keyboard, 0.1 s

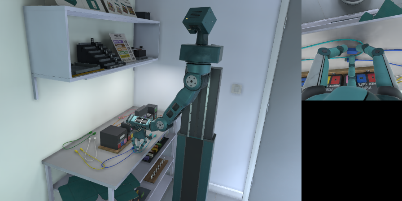R -61 807 1417, -7 100 5, -89 -4 -46, 27, tips 0 -22 152, 19 11 152, -19 11 153. Base. Camera 1671, 1 30 95, 100 -4 0

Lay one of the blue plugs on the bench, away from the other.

> f2
